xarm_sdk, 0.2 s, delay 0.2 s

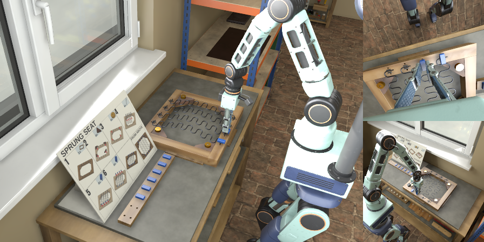R 369 -118 98, 0 0 -100, 0 100 0, 15. Base. Camera 115 1137 1070, 28 -75 -60, -92 -38 5
arm.set_servo_cartesian([369.1, -117.9, 98.4, -180.0, 0.1, -179.7])
arm.set_gripper_position(91)
base.move(0.0, 0.0, 0.0)

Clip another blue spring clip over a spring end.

arm.set_servo_cartesian([368.9, -118.0, 90.2, -180.4, -0.2, -180.2])
arm.set_gripper_position(49)
base.move(0.0, -0.2, 0.0)
